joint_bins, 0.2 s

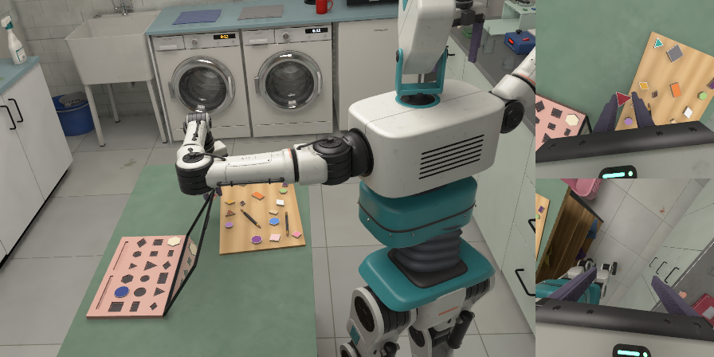R joints -2 131 36 106 -40 103 -144, 315 -307 392, 0 0 -100, 0 -100 0, 128. L joints 88 74 -92 93 90 -83 29, 460 445 78, 6 -3 -100, 17 -98 4, 33. Torso joints 395. Base. Camera -816 691 963, 79 -27 -55, -37 -92 -8

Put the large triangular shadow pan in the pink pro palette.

128 128 128 128 128 128 128 255 125 143 132 118 131 128 83 0 128 128 128 128
